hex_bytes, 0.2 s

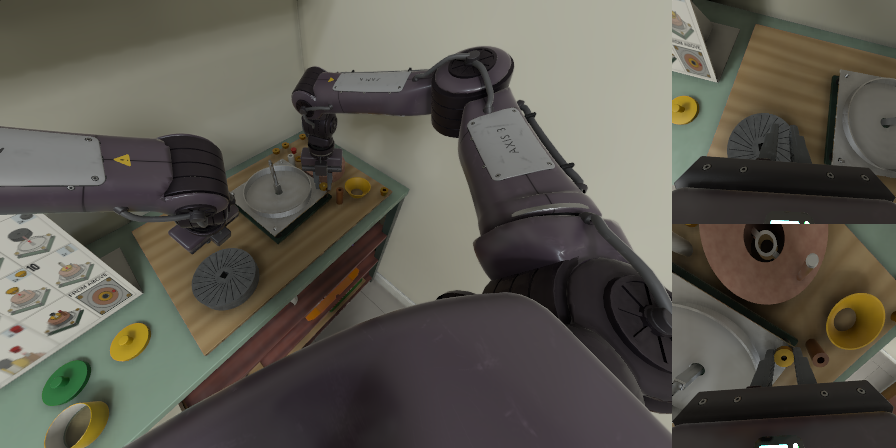R -38 503 506, 0 100 0, 100 0 -4, 26. L -281 425 270, -41 86 29, 57 0 82, 15. Base. Head -25 54. Camera 1440, 0 82 58, 100 0 0

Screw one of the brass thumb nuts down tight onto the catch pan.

802804801800804D0DFFF800800800800800800DD9800800800800800
